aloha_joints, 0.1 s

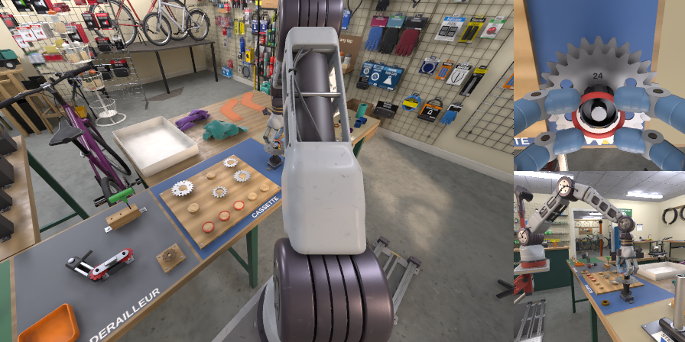R joints 44 49 80 0 51 46, 695 -461 121, -1 0 -100, 0 -100 0, 23, tips 18 -21 130, 18 19 130, -18 19 130, -18 -20 131. Torso joints 515. Base. Camera 212 132 631, 54 -52 -67, -70 -72 0
[0.771, 0.856, 1.403, -0.004, 0.888, 0.807, 0.18, 0.018, -0.021, 0.130, 0.018, 0.019, 0.130, -0.018, 0.019, 0.130, -0.018, -0.020, 0.131, 0.515, 0.000, 0.000, 0.000]

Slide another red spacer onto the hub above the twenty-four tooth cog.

[0.771, 0.861, 1.404, -0.004, 0.882, 0.807, 0.07, 0.018, -0.018, 0.129, 0.018, 0.014, 0.128, -0.018, 0.013, 0.128, -0.018, -0.013, 0.128, 0.515, 0.000, 0.000, 0.000]
